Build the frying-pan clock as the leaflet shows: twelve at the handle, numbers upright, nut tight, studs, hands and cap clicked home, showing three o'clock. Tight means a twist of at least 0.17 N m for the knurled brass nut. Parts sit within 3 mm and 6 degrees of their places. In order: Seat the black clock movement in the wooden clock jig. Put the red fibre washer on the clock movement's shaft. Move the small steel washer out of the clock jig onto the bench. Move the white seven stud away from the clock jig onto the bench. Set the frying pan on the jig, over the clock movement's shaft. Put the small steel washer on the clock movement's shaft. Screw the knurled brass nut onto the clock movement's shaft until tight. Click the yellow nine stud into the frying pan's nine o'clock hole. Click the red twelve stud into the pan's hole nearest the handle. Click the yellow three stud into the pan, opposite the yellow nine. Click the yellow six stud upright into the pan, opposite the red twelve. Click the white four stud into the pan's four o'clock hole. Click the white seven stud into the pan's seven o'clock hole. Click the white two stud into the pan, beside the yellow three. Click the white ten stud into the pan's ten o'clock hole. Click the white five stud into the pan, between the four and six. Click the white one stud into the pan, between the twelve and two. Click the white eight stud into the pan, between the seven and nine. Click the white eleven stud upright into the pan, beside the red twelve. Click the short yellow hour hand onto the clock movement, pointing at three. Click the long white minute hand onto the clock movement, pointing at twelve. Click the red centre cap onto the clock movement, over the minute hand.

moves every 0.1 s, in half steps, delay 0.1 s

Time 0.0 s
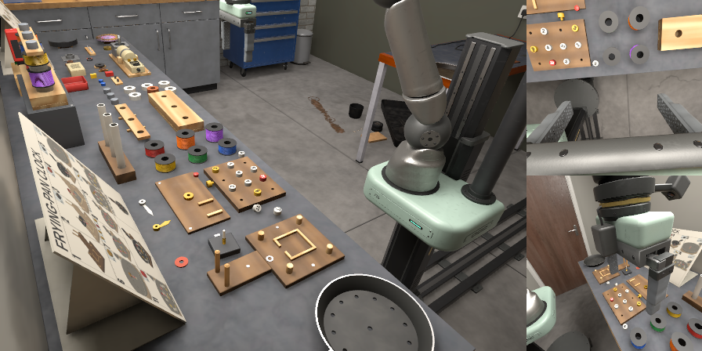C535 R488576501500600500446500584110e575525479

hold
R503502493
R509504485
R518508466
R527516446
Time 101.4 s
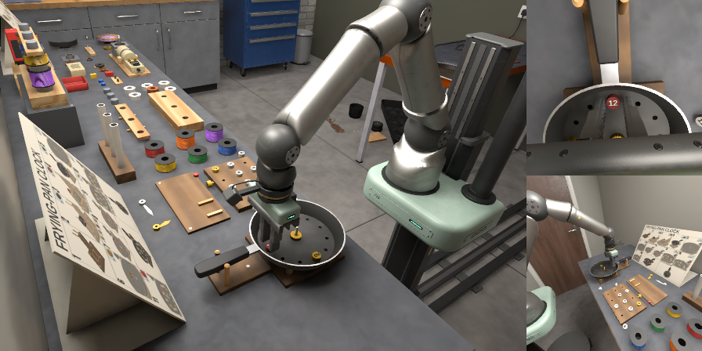C535 R512636385501600499444501583027e571533438

R457480591500468500500
R450496605500460500500
R449502608500458500500
R449506611500460500500
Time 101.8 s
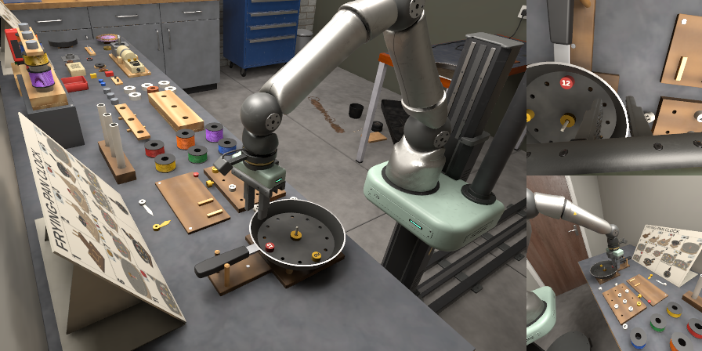C535 R503631404501600500426501568029e570530449

R446506610500460500500
R447506609501458502500
R447506609501458502500
R449506608500460500500
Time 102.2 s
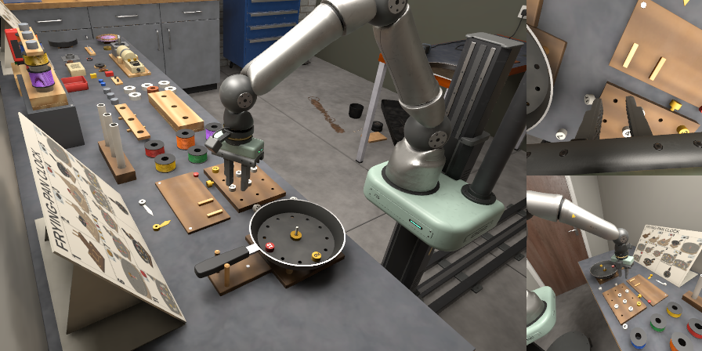C535 R490632432500600500407501537029e564531463

R449508611500460500500
R453514603501462502500
R459524587501468502500
R469532561501476502500
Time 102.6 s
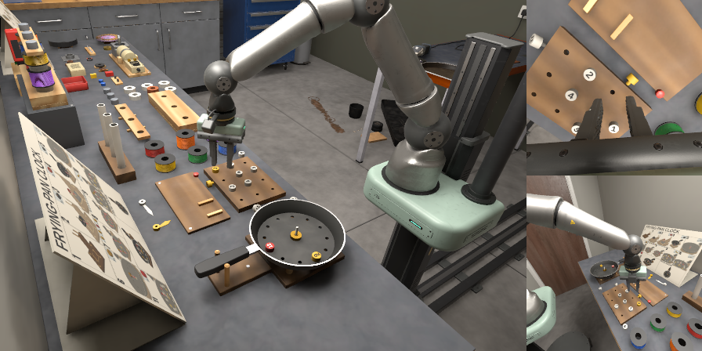C535 R480635455500600500400500509029e558536473

R485532532500488500500
R495522511500496500500
R499510503
hold
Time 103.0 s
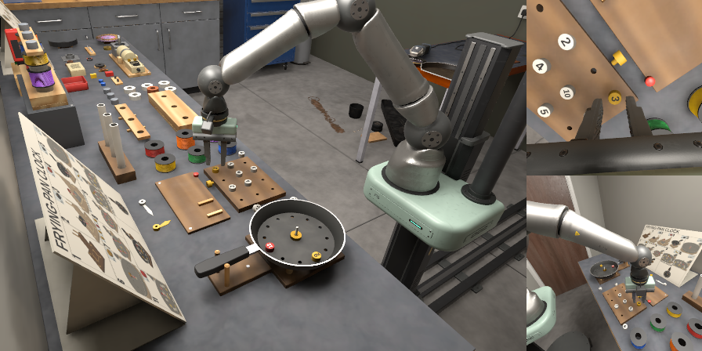C535 R477640462501600500400501500029e555538476

hold
hold
R499510498501498502500
R498518497
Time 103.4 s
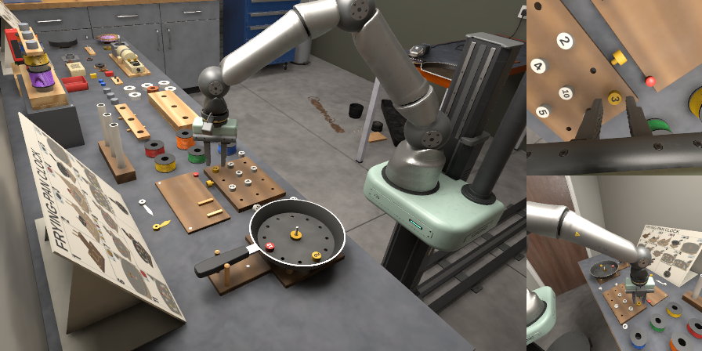C535 R477640462500600500400500500029e555538476

R498522497
R499520498
R500514500
hold
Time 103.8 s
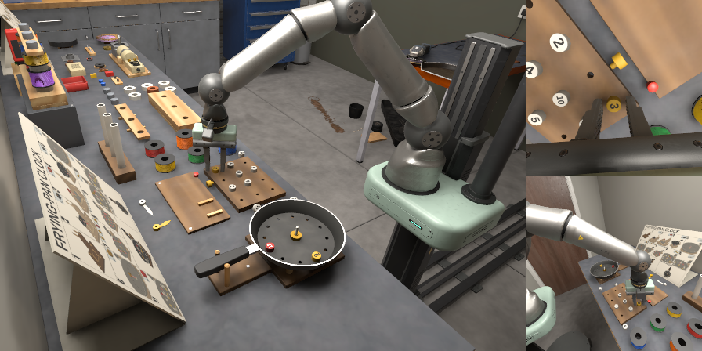C535 R476645461500600500400500499029e553540475

hold
R500500500500500500471
hold
hold
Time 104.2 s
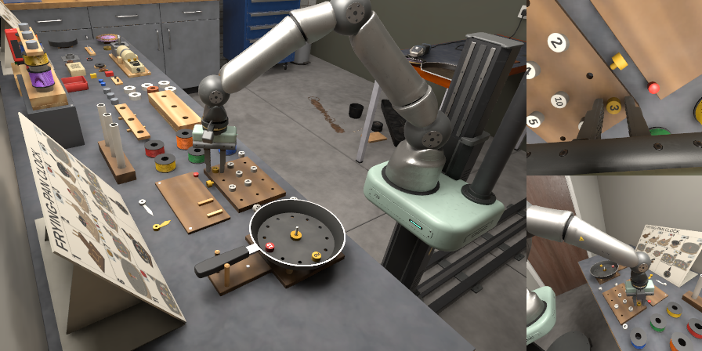C535 R476646461500600500400500499018e553540475

hold
hold
R500490500
R503478498
R511474488500496500500
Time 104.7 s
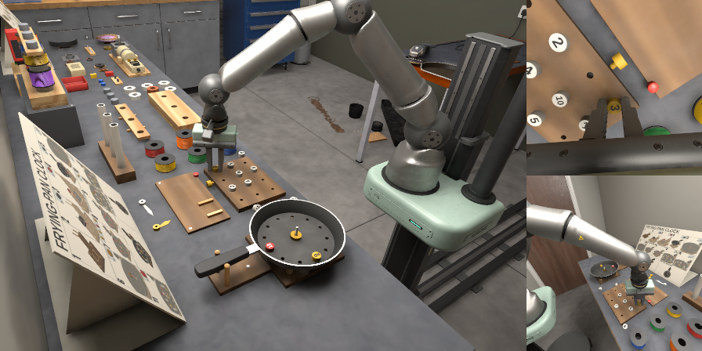C535 R477643461500600500400500499017e554539475

R521476474500490500500
R539476450502484499500
R554476429502480499500
R565478416500476500500
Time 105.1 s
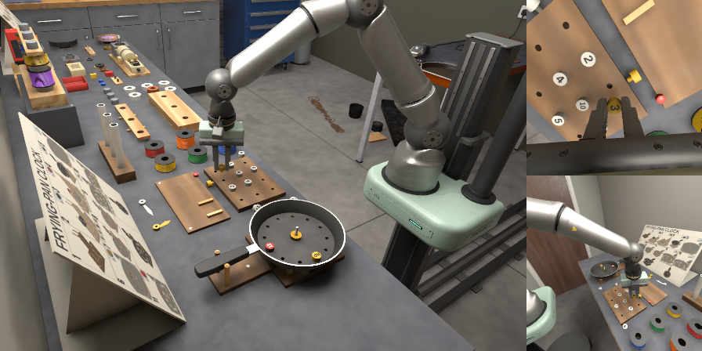C535 R485638450500600501401500488017e560534471

R570478413499474498500
R571476412499472498500
R570478410499472498500
R572478409500472500500
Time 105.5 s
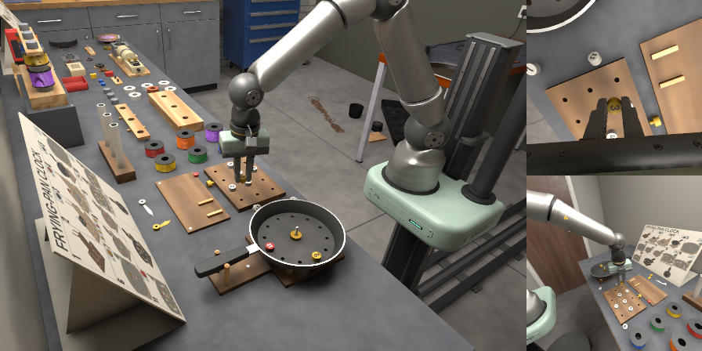C535 R498633433500600501405500470017e567529467

R570480410500472500500
R566482418499474498500
R558490428499478498500
R542514448500486500500
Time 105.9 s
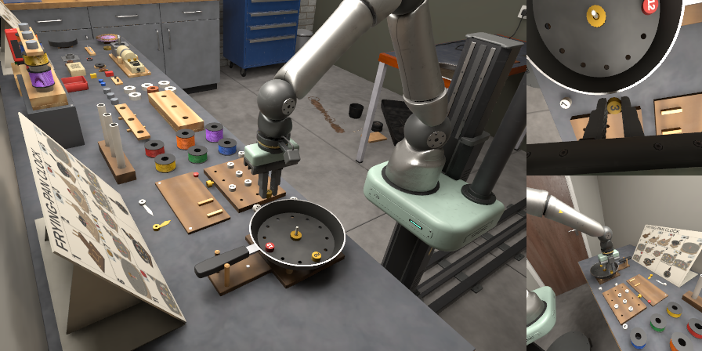C535 R513629414500600500413500451017e575525461

R523536470500492500500
R508540487
R501532497500498500500
R500516500
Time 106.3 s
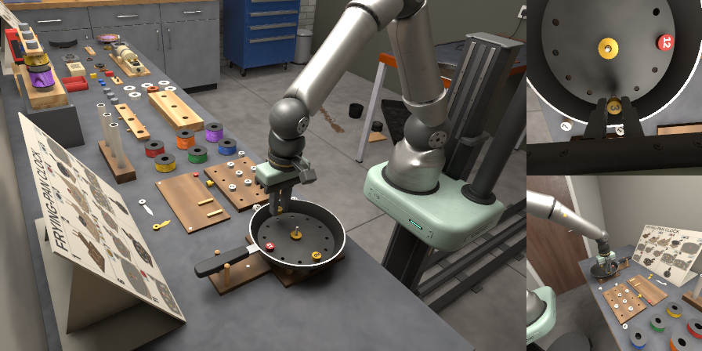C535 R518637408500600501416500446017e573526458

hold
R500500500
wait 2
R501502502
R503504501498502501500
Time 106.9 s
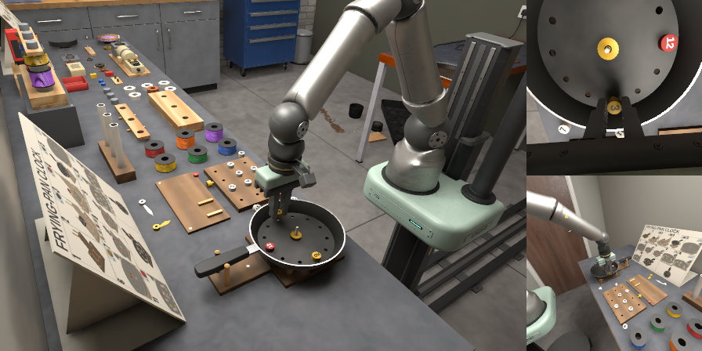C535 R518637408500600501416500446017e573526457

hold
R501502502
R500508500
R500512500
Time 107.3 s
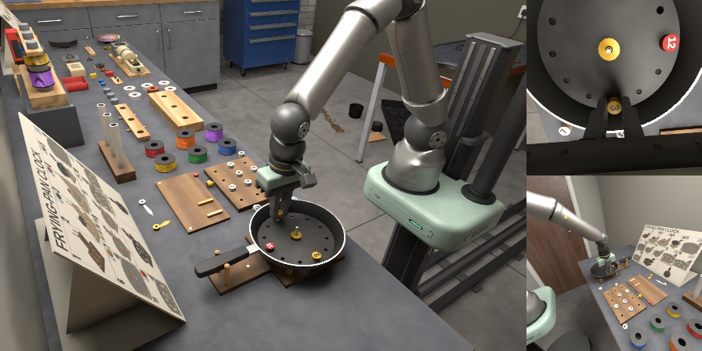C535 R518638408499600500415499447017e573526457

hold
R500502500
hold
hold
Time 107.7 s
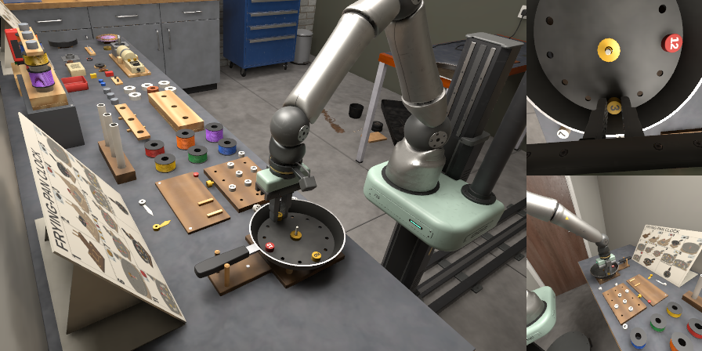C535 R518640408499600500415499447017e572527457

R500506500
R500510500
R500512500
R500516500
R500518500
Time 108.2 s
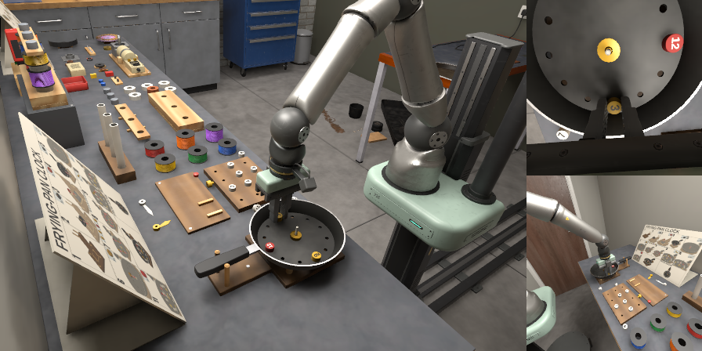C535 R518640408499600500416499447017e572527457

hold
R499508503
R498502501
hold
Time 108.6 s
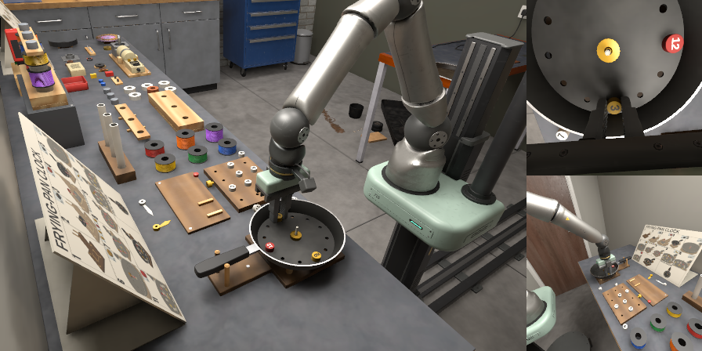C535 R518640408499600500416499447017e572527457

hold
R498502501500500500510
R498502501499500498505
R500498500
R500486500500500500500
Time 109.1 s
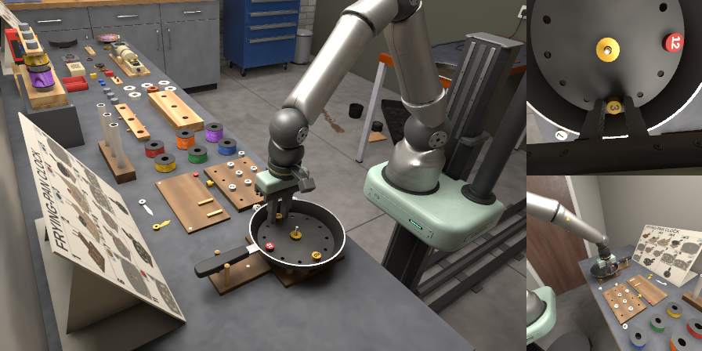C535 R518641408500600499416500446022e571527457

R500472500
R498460504500508500500
R494458506499520498507
R484470513495544496500
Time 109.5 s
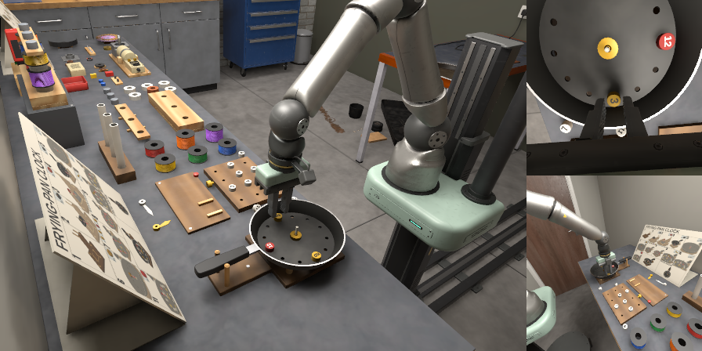C535 R517634409500600499413499450022e575525459

R477484520491566497500
R475496524489578498500
R475500524490582499500
R473504525491584501500
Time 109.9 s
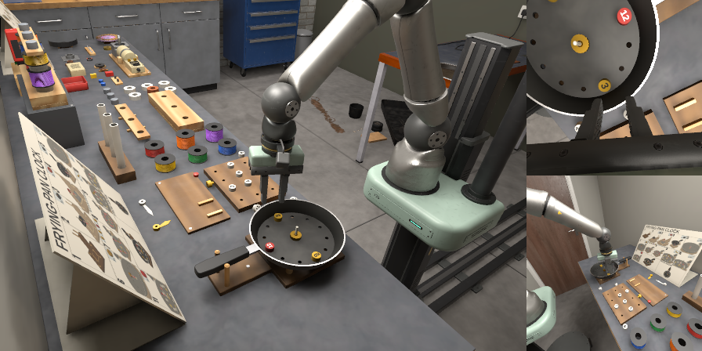C535 R513631413500600492400500500029e577524460

R473504525489584502500
R473504525489584505500
R472504526490584507500
R472504523493584507500
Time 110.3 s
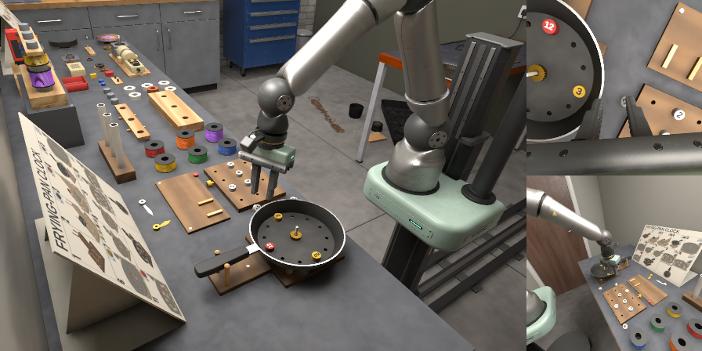C535 R507632418492599488416500554029e579523460

R473504525494584509500
R473504525495584511500
R473504525495584511500
R473506525498584511500
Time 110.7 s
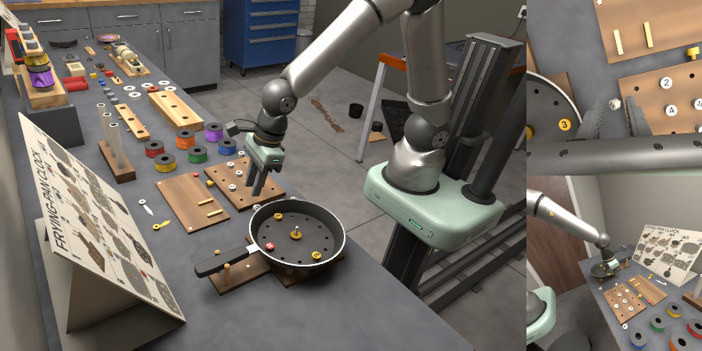C535 R500632425477597494474500597029e582522454

R473504525499584510500
R472504523502584511500e493514457
R472504523505586511500
R472504526507586510500
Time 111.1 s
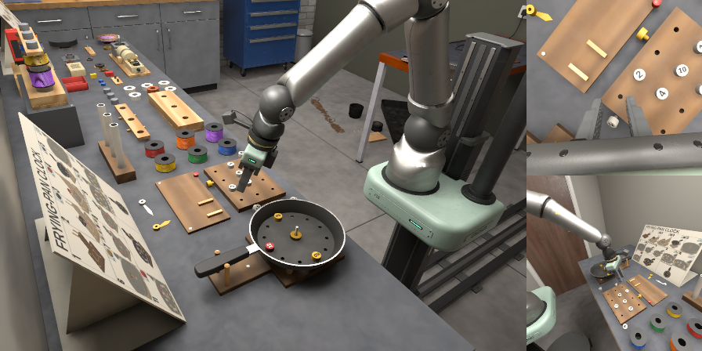C535 R495633429471595509530500595029e581524448

R473504525507584510500
R473504525508584509500
R473504525509584506500
R472506526511584505500
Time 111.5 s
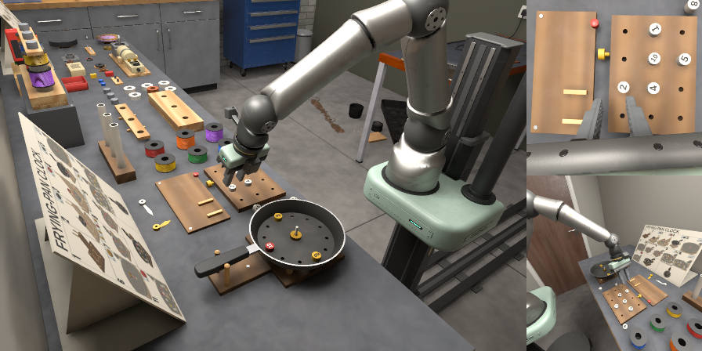C535 R489634435478592532582500557029e576531435

R473506525511586502500
R472506523513586501500
R472506526512584499500
R473508525511582498500
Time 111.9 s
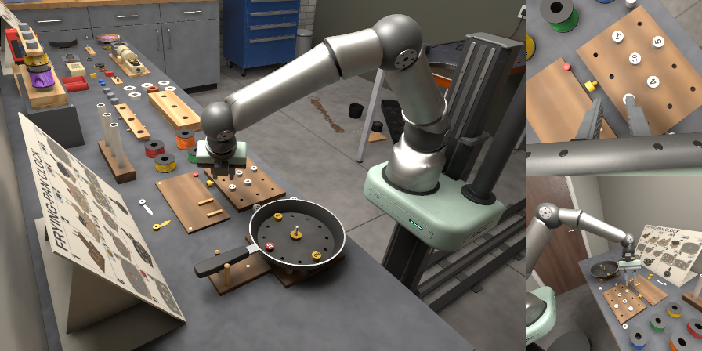C535 R483635441503588547600499495029e563546425

R474510527509582496500
R475514524508580494500
R475516524507576493500
R482518517506554494500
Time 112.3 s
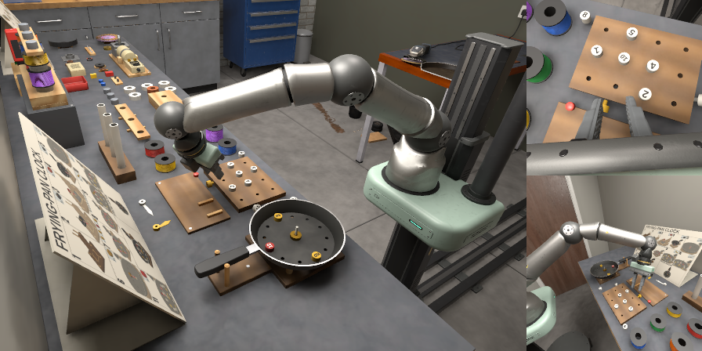C535 R476638447538584539572500431029e540571431

R491518511502532496500
R498510504502514499500
R499504503500504500500
hold
